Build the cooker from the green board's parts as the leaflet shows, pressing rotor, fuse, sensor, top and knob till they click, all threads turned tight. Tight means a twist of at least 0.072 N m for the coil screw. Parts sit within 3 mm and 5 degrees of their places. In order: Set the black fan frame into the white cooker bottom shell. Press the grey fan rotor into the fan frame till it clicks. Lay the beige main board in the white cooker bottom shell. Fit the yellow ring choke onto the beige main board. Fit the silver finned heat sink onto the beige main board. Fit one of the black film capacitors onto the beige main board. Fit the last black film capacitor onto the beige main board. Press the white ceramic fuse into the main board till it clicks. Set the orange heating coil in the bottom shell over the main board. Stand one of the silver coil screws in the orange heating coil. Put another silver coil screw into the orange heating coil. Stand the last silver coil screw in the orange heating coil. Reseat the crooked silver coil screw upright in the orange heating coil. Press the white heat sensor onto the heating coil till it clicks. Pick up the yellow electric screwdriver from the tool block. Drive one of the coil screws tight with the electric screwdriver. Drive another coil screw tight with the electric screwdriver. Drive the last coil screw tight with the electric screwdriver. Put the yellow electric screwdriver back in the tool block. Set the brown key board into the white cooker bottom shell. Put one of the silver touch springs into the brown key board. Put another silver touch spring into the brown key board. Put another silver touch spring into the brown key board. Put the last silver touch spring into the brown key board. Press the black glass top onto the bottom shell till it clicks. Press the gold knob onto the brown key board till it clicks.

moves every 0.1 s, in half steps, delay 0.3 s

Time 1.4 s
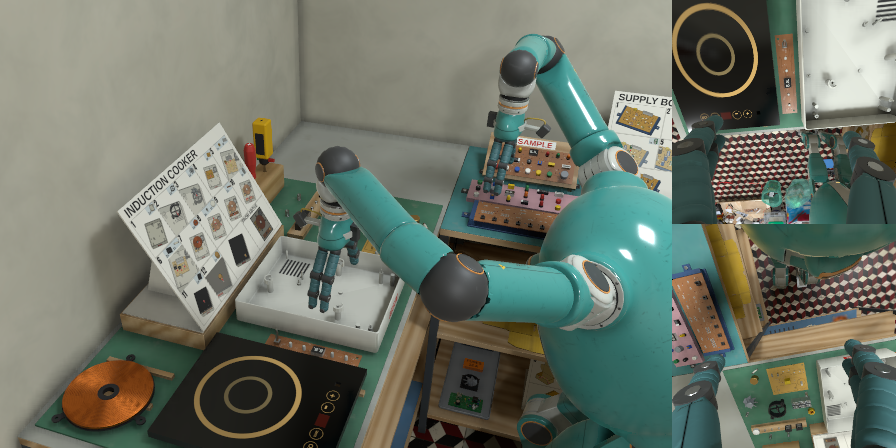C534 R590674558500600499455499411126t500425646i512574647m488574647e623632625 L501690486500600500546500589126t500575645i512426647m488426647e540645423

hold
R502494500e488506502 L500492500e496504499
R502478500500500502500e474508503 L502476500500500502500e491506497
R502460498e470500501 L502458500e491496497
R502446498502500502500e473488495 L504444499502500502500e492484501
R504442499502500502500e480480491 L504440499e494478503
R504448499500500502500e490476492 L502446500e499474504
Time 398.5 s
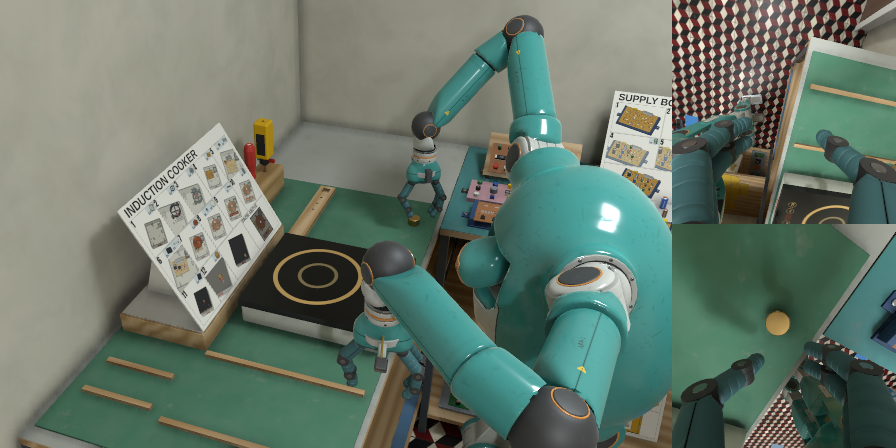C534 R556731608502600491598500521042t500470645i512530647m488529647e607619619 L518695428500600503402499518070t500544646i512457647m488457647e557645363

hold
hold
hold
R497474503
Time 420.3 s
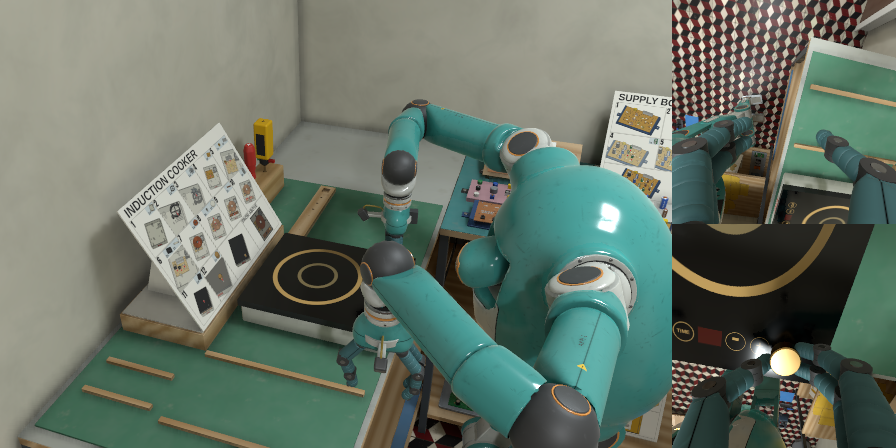C534 R532721542501600500507500600019t500481644i512519646m488516645e551668615 L518695428500600503402499518070t500544646i512457647m488457647e557644363

R500494500
hold
Ri500474489m500476489
hold
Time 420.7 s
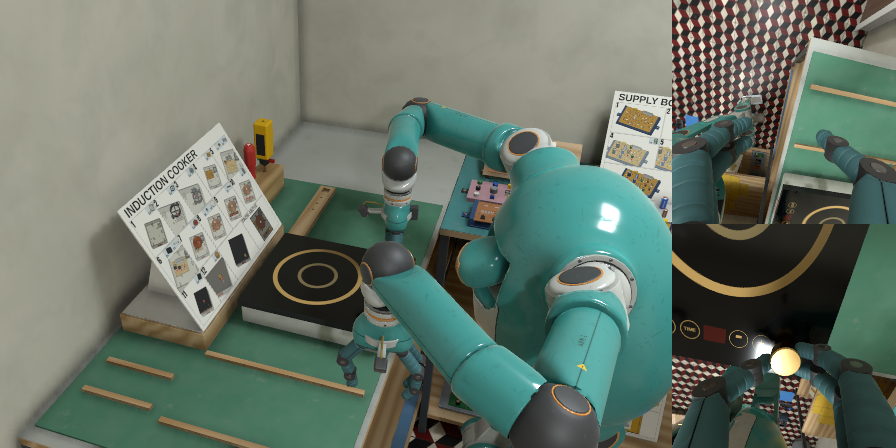C534 R532719542501600500507500600019t500481644i512519646m488516646e551667615 L518695428500600503402499518070t500544646i512457647m488457647e557644363

R500500500
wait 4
R500498500
hold
hold
hold
R499502498504500498500
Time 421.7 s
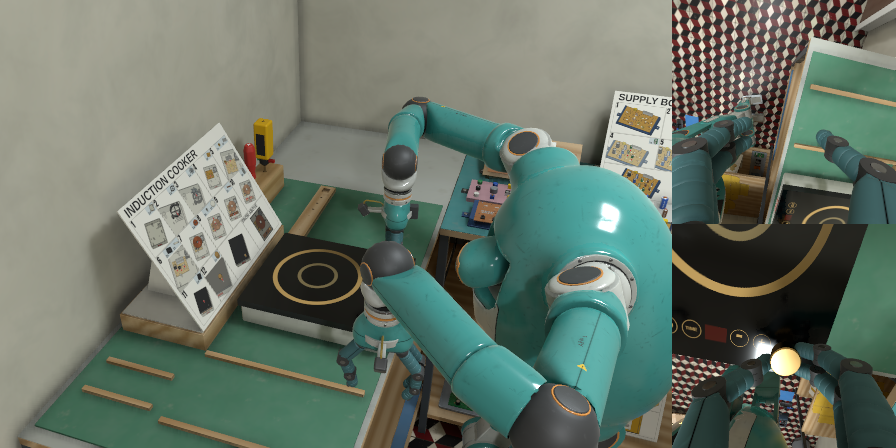C534 R532718542501600500507500600019t500481644i512519646m488516645e551667615 L518695428500600503402499518070t500544646i512457647m488457647e557644363

R500506496507500497500
R500506496507500497500
R500506496507500497500
hold
R500502500502500499500
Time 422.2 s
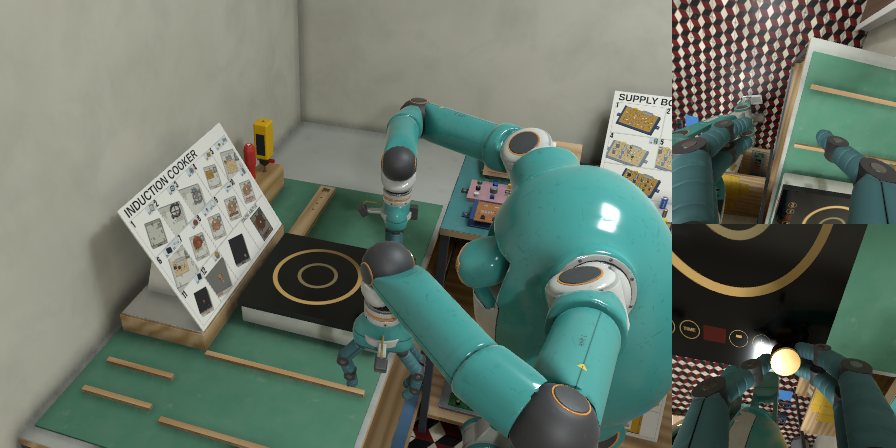C534 R533719542503600504507496600019t500481644i512519646m488516645e548667612 L518695428500600503402499518070t500544646i512457647m488457647e557644363

hold
R500500500
hold
hold
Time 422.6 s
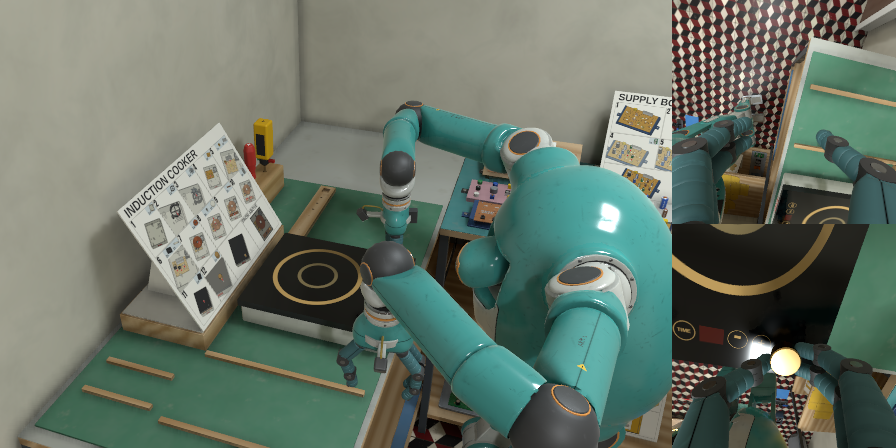C534 R533720541504600506507493600019t500481644i512519646m488516645e547668611 L518695428500600503402499518070t500544646i512457647m488457647e557644363

R500502500t500529485i500474488
R500506500
R500510500
R500510500
R500508500
R500508500
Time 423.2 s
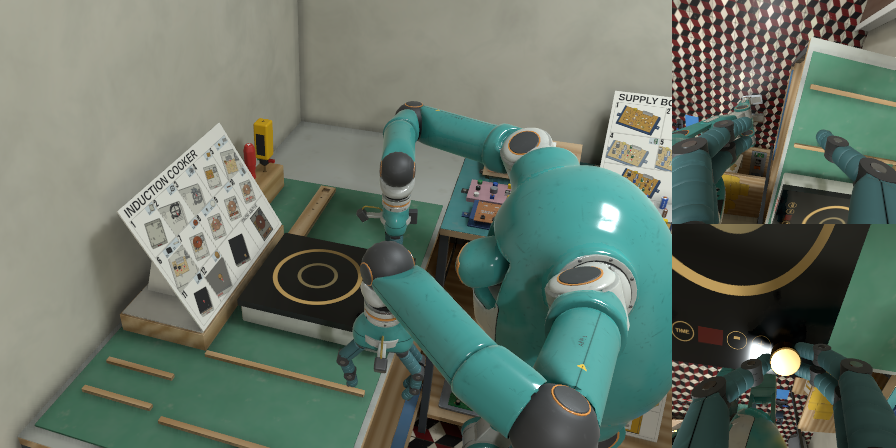C534 R532721541504600506507493600019t500481644i512519646m488516645e547669611 L518695428500600503402499518070t500544646i512457647m488457647e557644363

R500508500
R500506500
R500504500
hold
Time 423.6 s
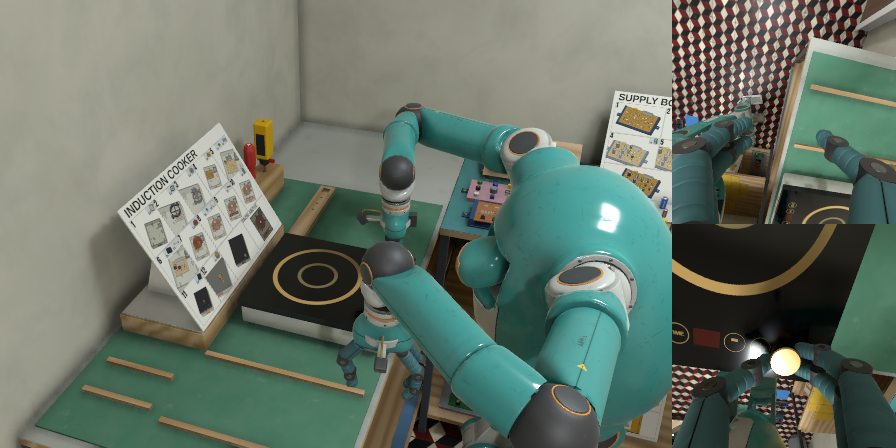C534 R533722541504600506507493600019t500481644i512519646m488516645e547669611 L518695428500600503402499518070t500544646i512457647m488457647e557644363

R500504500
hold
R500504500
hold
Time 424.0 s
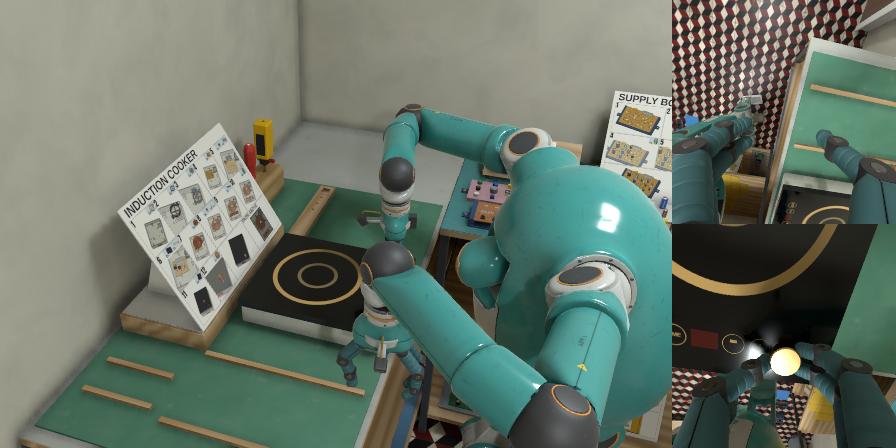C534 R532723541504600506507493600019t500481644i512519646m488516645e547670611 L518695428500600503402499518070t500544646i512457647m488457647e557644363

R500504500
hold
R500502500
hold
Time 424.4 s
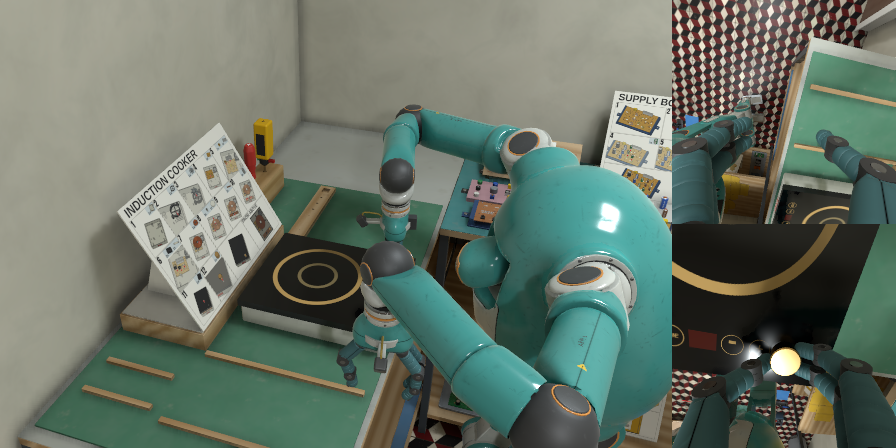C534 R532724541504600506507493600019t500481644i512519646m488516645e548671611 L518695428500600503402499518070t500544646i512457647m488457647e557644363

hold
R500498500
R500494500
R500488500500496500500
R500482500500490500500
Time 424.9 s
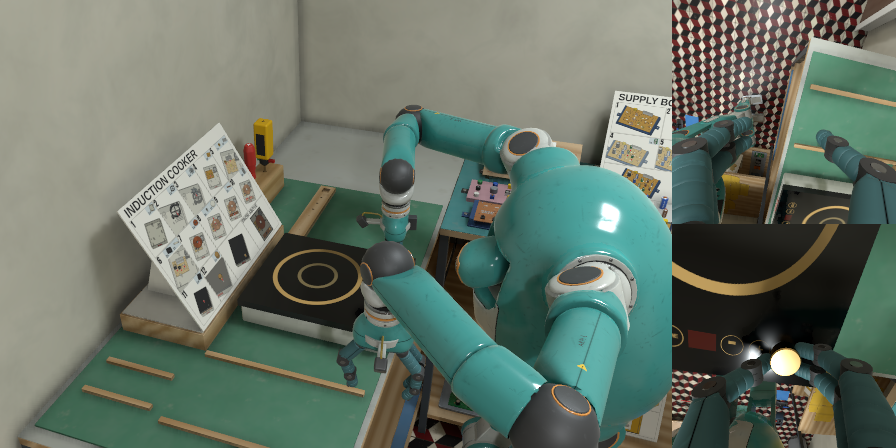C534 R532724541504600506507493600019t500481644i512519646m488516646e548671611 L518696428500600503402499518070t500544646i512457647m488457647e557644363

R500476500500480500500
R500474500500470500500
R503474501502464499500
R503474501502462499500
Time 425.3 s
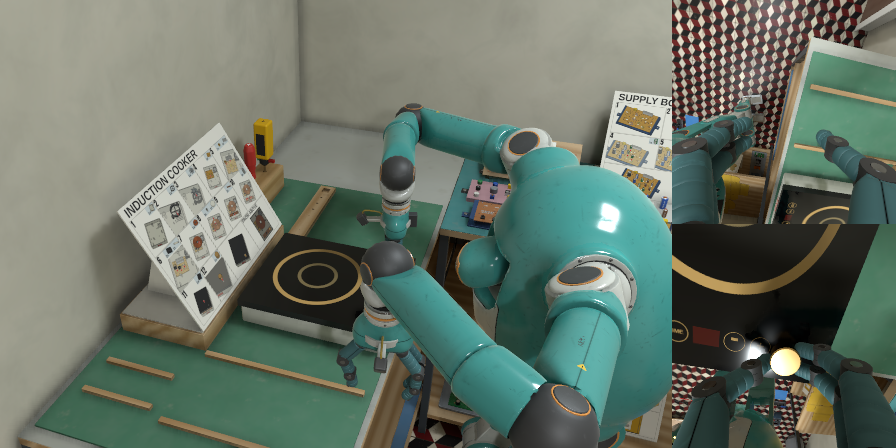C534 R533722541504600506503493600019t500481644i512519646m488516645e547669611 L518696428500600503402499518070t500544646i512457647m488457647e557644363

R500474500500462500500t500529486m500475488
R500478500500462500500
R501484502500464500500
R503488501500468500500
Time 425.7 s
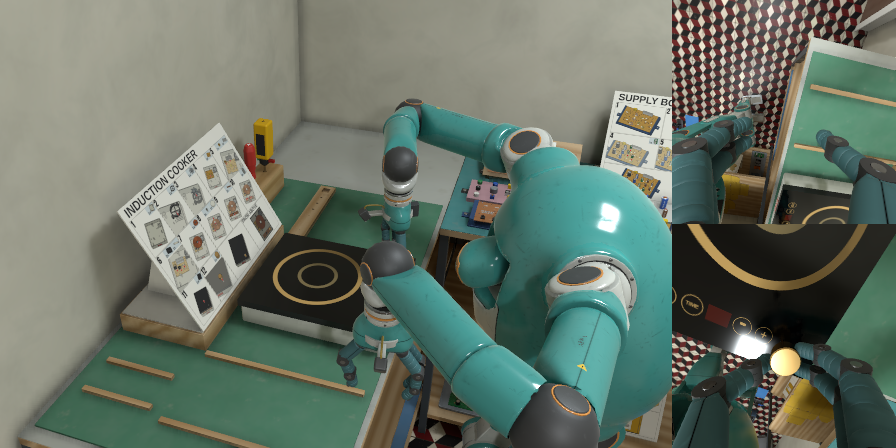C534 R533716541502600508478493597019t500481644i512519646m488516645e547666611 L518695428500600503402499518070t500544646i512457647m488457647e557644363

R500490500500472500500
R500494500500476500500
R500498500500486500500
hold
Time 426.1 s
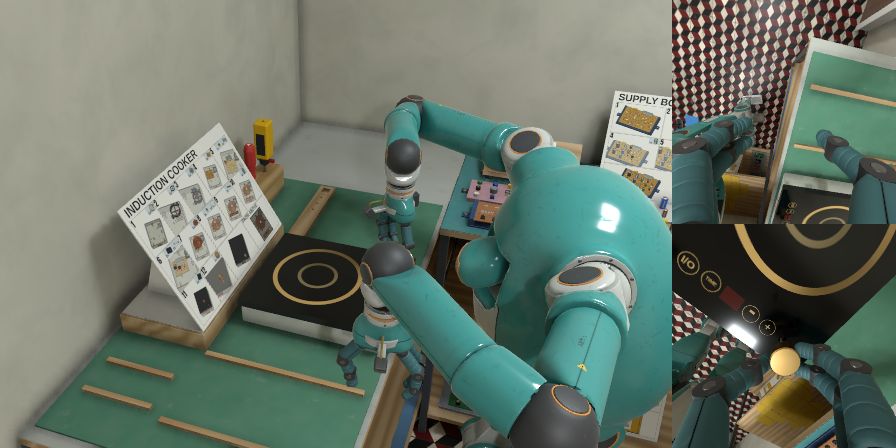C534 R533712542500600507454493588020t500481644i512519646m488516645e547664611 L518696428500600503402499518070t500544646i512457647m488457647e557644363

hold
R500510500497500503500
R500520500496500506500
R501526502498500505500
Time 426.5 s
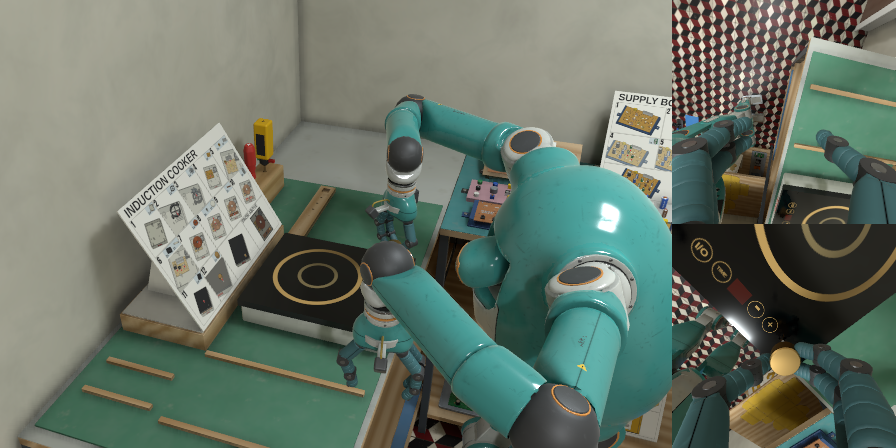C534 R533711542499600507444493582020t500481644i512519646m488516645e547664611 L518696428500600503402499518070t500544646i512457647m488457647e557644363

R501528502
R500524500
R499518498
R500512500
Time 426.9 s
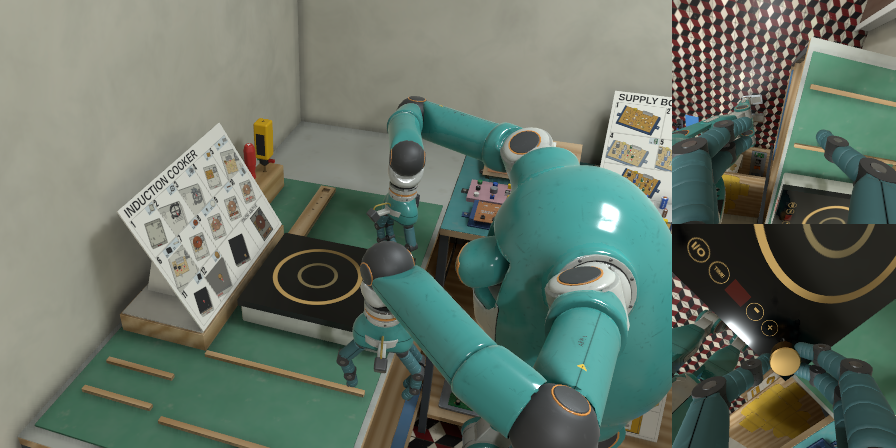C534 R533716542496600506444493582020t500481644i512519646m488516645e549667612 L518695428500600503402499518070t500544646i512457647m488457647e557644363

R500508500
hold
hold
hold
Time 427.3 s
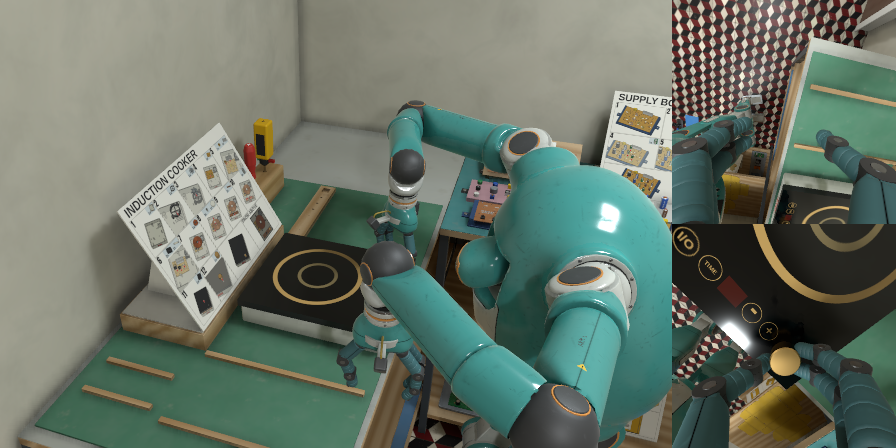C534 R533719542496600506444493582020t500481644i512519646m488516645e549668612 L518696428500600503402499518070t500544646i512457647m488457647e557644363

R500502500
hold
R501506502
R500508500
R500508500
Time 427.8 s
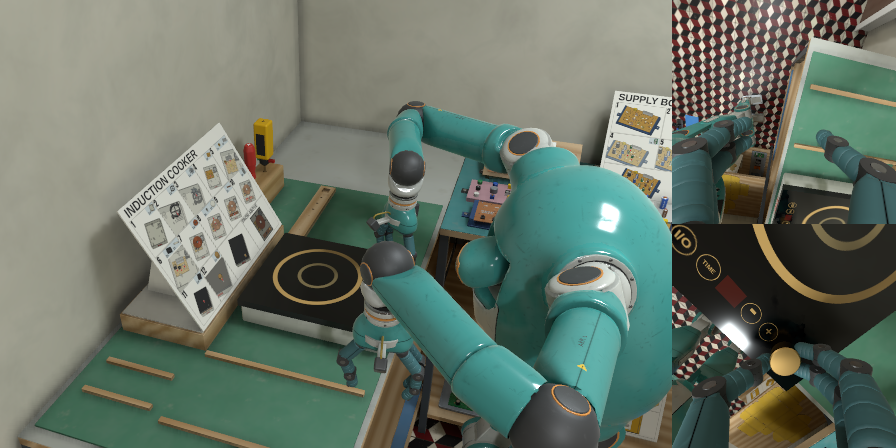C534 R533720542496600506444493582020t500481644i512519646m488516645e549669612 L518695428500600503402499518070t500544646i512457647m488457647e557644363

R500508500
R500508500
R500506500
R500504500
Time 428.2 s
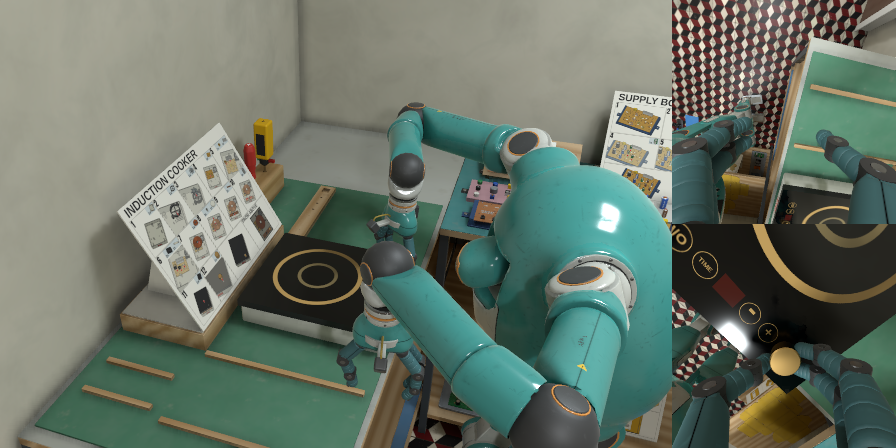C534 R533721542496600506444493582020t500481644i512519646m488516645e549670612 L518696428500600503402499518070t500544646i512457647m488457647e557644363

R500504500
hold
R500502500
R500502500
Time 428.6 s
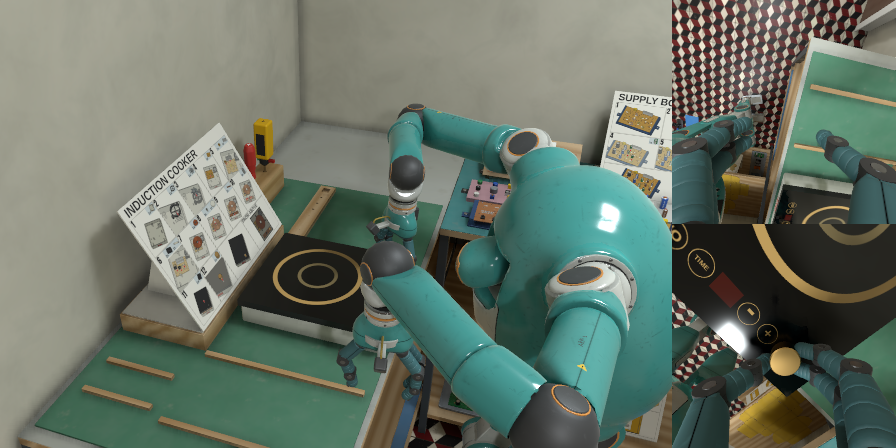C534 R533723542496600506444493582020t500481644i512519646m488516645e549670612 L518696428500600503402499518070t500544646i512457647m488457647e557644363

R500504500
hold
R500502500
hold
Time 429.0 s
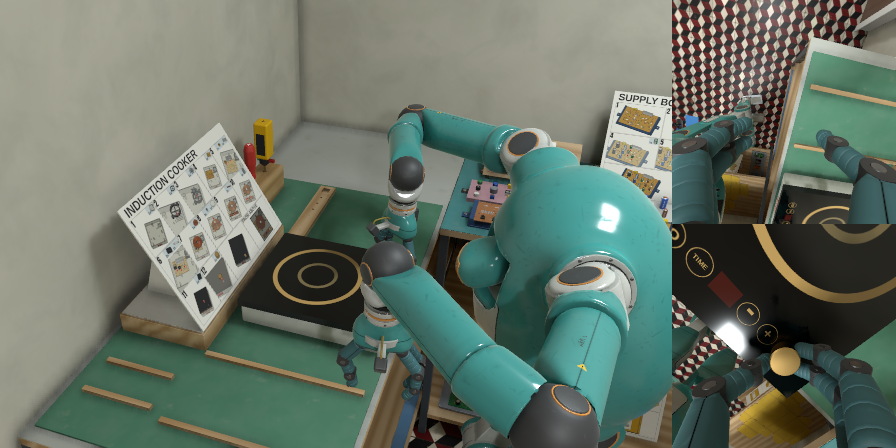C534 R533723542496600506444493582020t500481644i512519646m488516645e549671613 L518696428500600503402499518070t500544646i512457647m488457647e557644363

hold
hold
R500498500
R500496500
Re501490502
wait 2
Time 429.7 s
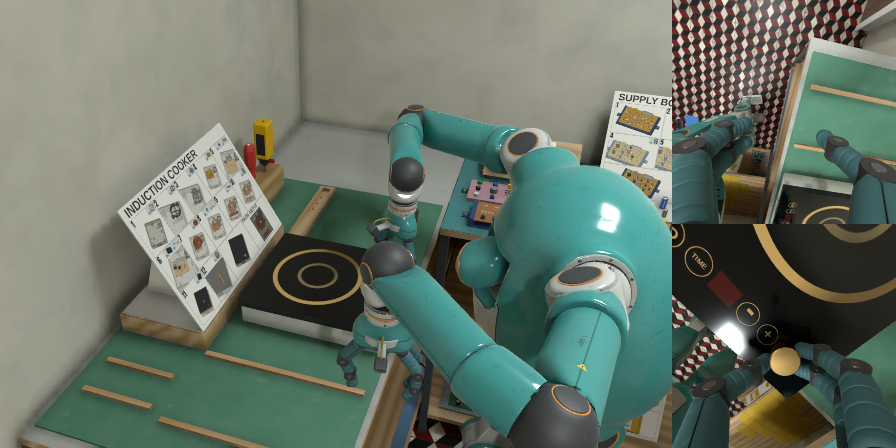C534 R533723542496600506444493582020t500481644i512519646m488516645e549671613 L518696428500600503402499518070t500544646i512457647m488457647e557644363

hold
Rt500515495i500486495m500487495
Rt500499500i500499500m500499500
Rt500499500i500501500m500501500
Rt500498499i500503500m500503500
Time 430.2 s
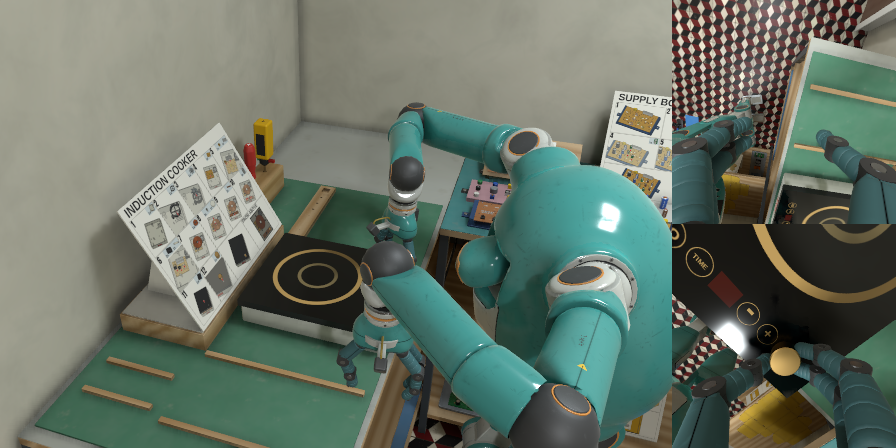C534 R533723542496600506444493582020t500481644i512519646m488516645e549670613 L518696428500600503402499518070t500544646i512457647m488457647e557644363

Rt500498500i500504500m500504500
Rt500498500
hold
Ri500502500m500505500
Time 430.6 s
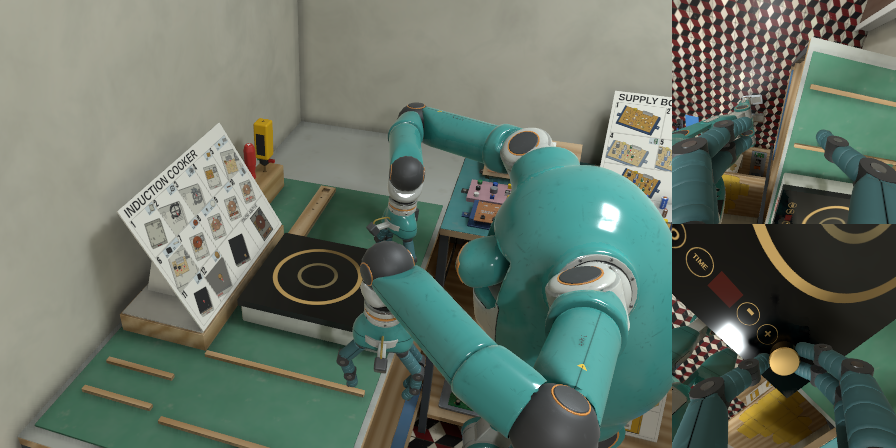C534 R533723542496600506444493582025t500478644i512521646m488518646e549670613 L518696428500600503402499518070t500544646i512457647m488457647e557644363

R498492501t500498500
R498478501t500498501m500504501
R498472501497500497500t500498501i500501501m500503501
R496478500491500493500
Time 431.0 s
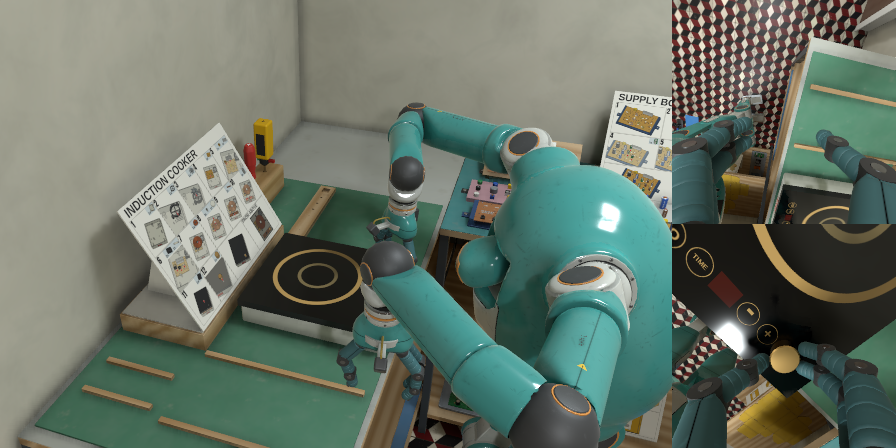C534 R533723542496600506444493582029t500476644i512524646m488521646e549670613 L518695428500600503402499518070t500544646i512457647m488457647e557644363

R496488500488500492500t500499500m500501500
R498496501
hold
hold
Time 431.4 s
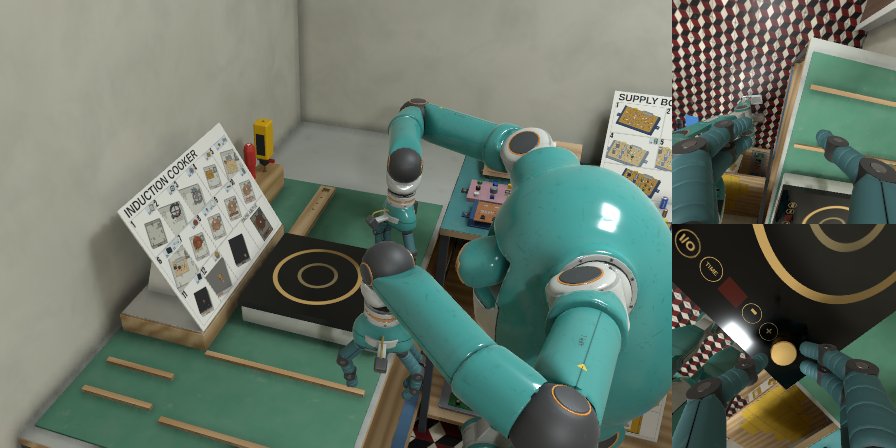C534 R532718542498600502444497583035t500474645i512525647m488526647e550667614 L518695428500600503402499518070t500544646i512457647m488457647e557644363

Rt500504500i500494500m500495500
hold
Rt500504500i500494500m500495500
Rt500504501i500494500m500495500
Rt500504500i500494500m500495500
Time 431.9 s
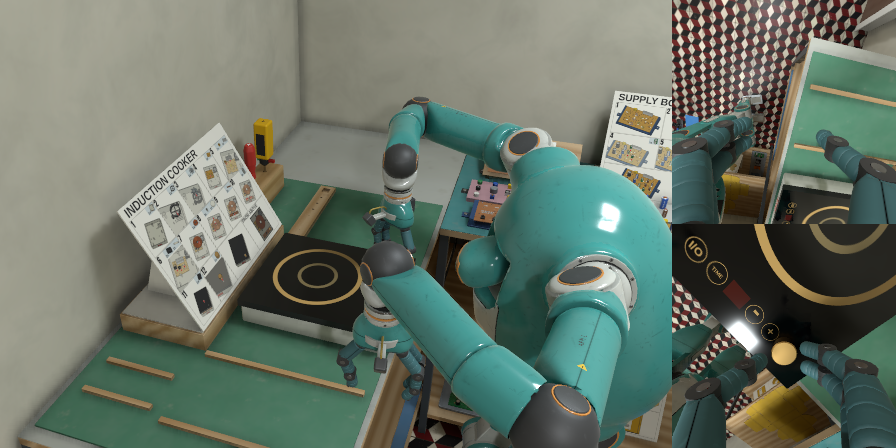C534 R532718542500600499444501583034t500474645i512525647m488525647e551667615 L518696428500600503402499518070t500544646i512457647m488457647e557644363

Rt500505500i500494500m500495500
Rt500505500i500494500m500495500
Rt500505500i500494500m500495500
Rt500505500i500494500m500495500
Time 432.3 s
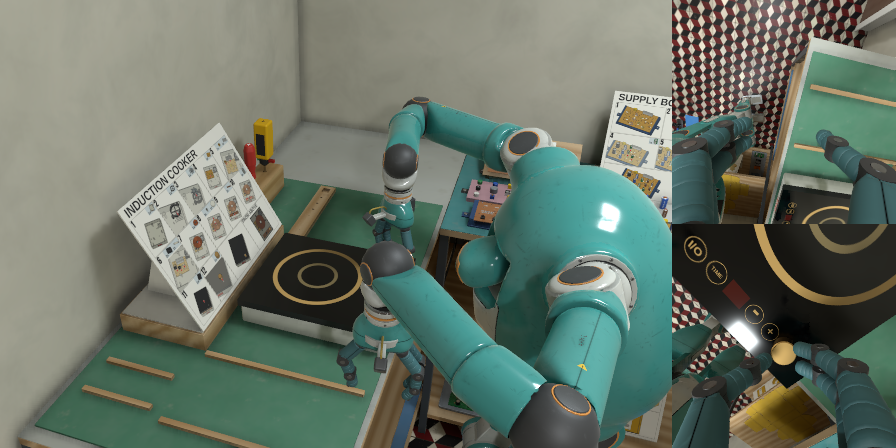C534 R532718542500600499444500583022t500479646i512517647m488519647e551667615 L518696428500600503402499518070t500544646i512457647m488457647e557644363

Rt500505500i500494500m500495500
Rt500505500i500494500m500495500
Rt500505500m500495500
Rt500505500m500495500
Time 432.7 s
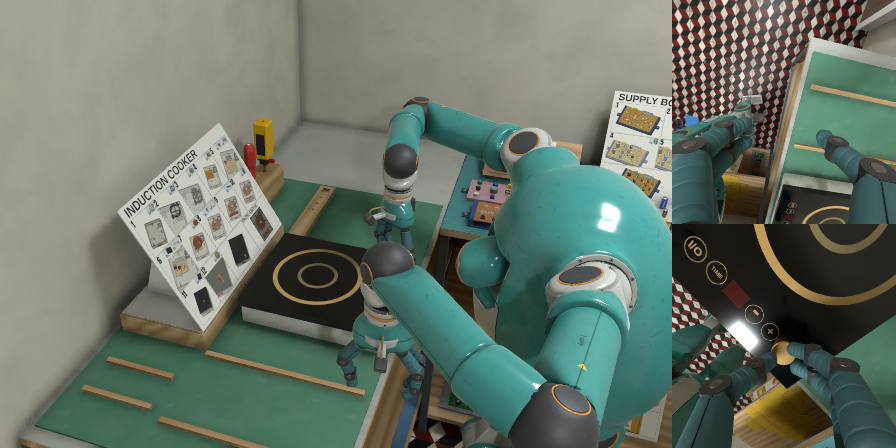C534 R532718542500600499444500583010t500485645i512511647m488513647e551667615 L518696428500600503402499518070t500544646i512457647m488457647e557644363

Rt500505500m500495500
Rt500503499i500497499m500497499
Rt500513494i500489495m500490495
Rt500523486i500481489m500481490
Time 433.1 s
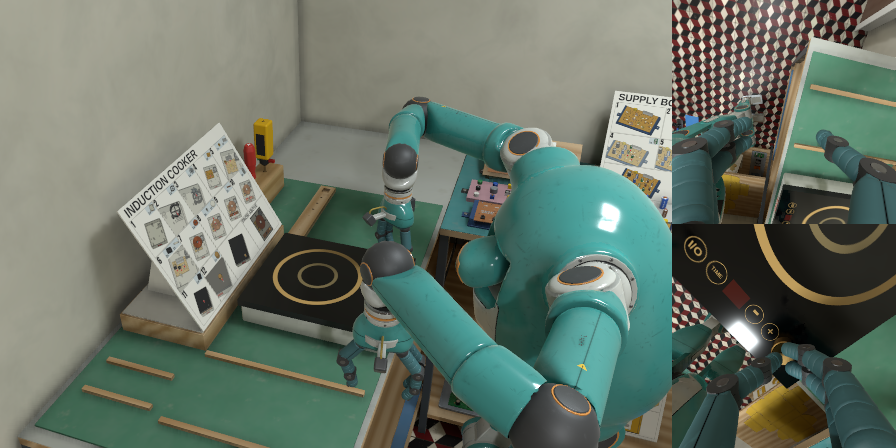C534 R532718542500600499444500583000t500490646i512505647m488508647e551667615 L518696428500600503402499518070t500544646i512457647m488457647e557644363

Rt500525484i500479488m500480489
Rt500517490i500485492m500486493
R500502500t500510494i500491495m500492496
R500506500t500503498i500497498m500497499
